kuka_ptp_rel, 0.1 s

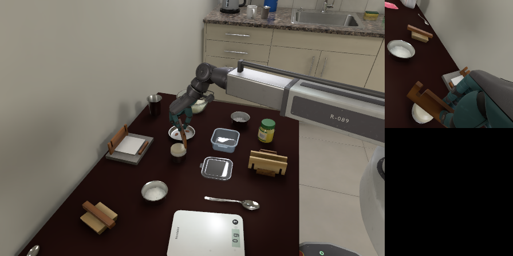R joints 15 88 177 30 -68 -58, 756 -88 143, -4 -1 -100, 80 60 -4, 4, tips 15 38 122, 23 57 122, 6 57 123, -7 29 64, -17 31 57. Torso joints 625. Base. Camera 366 697 768, 33 -74 -58, -92 -40 0

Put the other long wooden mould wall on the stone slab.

PTP_REL {A1 -1.32, A2 0.14, A3 13.8, A4 -2.23, A5 2.10, A6 5.31}
GRIP(0.0)
SET_thumb({thumb_x -1.2, thumb_y 0.5, thumb_z 0.3})
SET_middle({middle_x 0.3, middle_y 0.0, middle_z -0.9})
